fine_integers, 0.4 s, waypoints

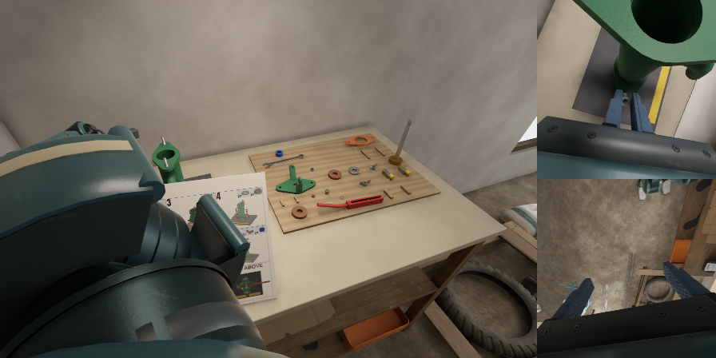R 357 -382 429, 0 0 -100, 0 100 0, 110. L 132 749 110, 49 -8 -87, -17 -99 0, 14. Base. Head 54 40. Camera 79 69 616, 45 62 -64, 81 -58 0
35672,-38226,42866,8,-31416,-3,11000,13223,74854,10951,29820,-2530,7985,1384,0,0,0,9489,7002

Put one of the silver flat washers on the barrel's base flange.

35669,-38228,42865,8,-31416,-3,11000,13854,74755,10106,29786,-2656,7975,1018,21,-13,0,9474,6995
